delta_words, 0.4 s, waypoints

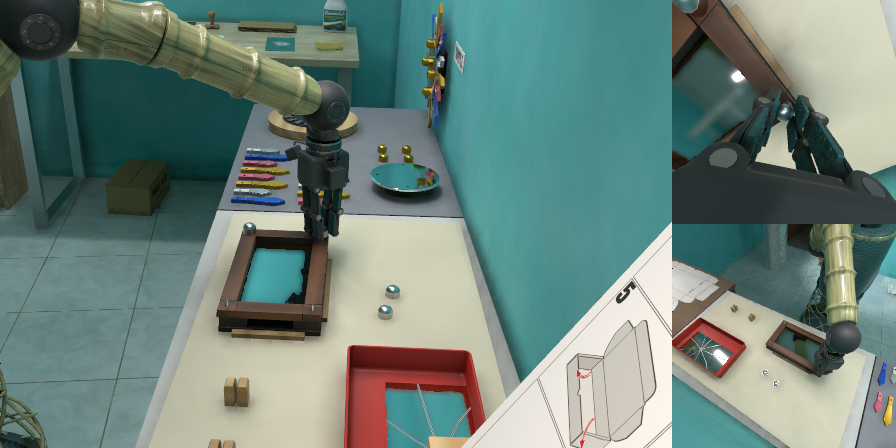R -7 614 1209, 0 100 0, 83 0 56, 21. Base. Camera 694, 2 45 89, 100 -3 0

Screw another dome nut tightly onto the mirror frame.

R up 1 cw 46 open 10 B500500500
